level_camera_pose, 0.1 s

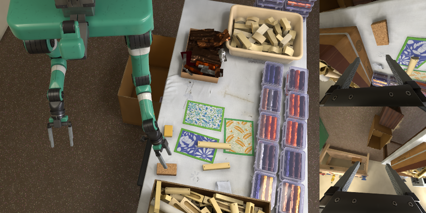R -464 1528 631, 5 71 -70, 100 0 7, 80. L 45 1680 608, 36 85 -39, 26 31 91, 80. Base. Camera 1845, 0 88 48, 100 0 0
R384882408505571430600500507080 L511920402536585461526531591080 B500500500

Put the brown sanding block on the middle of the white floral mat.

R384888408 L511926402
